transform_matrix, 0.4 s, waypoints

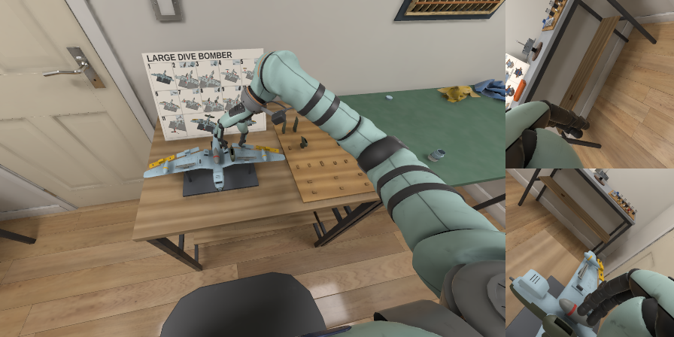R 492 -31 995, -3 2 -100, 10 100 1, 28, tips 13 19 105, 20 60 106, 5 59 105. L 147 556 903, -21 -1 -98, -15 -99 5, 81, tips 13 10 103, 18 -89 104, 3 -90 105. Base. Camera 148 -13 1338, 58 -13 -80, -18 -98 3
right matrix: -0.995 0.098 -0.028 0.492 0.098 0.995 0.016 -0.031 0.029 0.013 -0.999 0.995; gripper: 0.028; thumb: 0.013 0.019 0.105; index: 0.020 0.060 0.106; middle: 0.005 0.059 0.105
left matrix: 0.966 -0.149 -0.214 0.147 -0.155 -0.988 -0.013 0.556 -0.209 0.046 -0.977 0.903; gripper: 0.081; thumb: 0.013 0.010 0.103; index: 0.018 -0.089 0.104; middle: 0.003 -0.090 0.105
base: 0.000 0.000 0.000

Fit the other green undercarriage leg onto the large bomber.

right matrix: -0.999 0.045 -0.018 0.540 0.045 0.999 0.004 -0.167 0.018 0.003 -1.000 0.975
left matrix: 0.965 -0.149 -0.214 0.147 -0.155 -0.988 -0.013 0.555 -0.209 0.046 -0.977 0.903
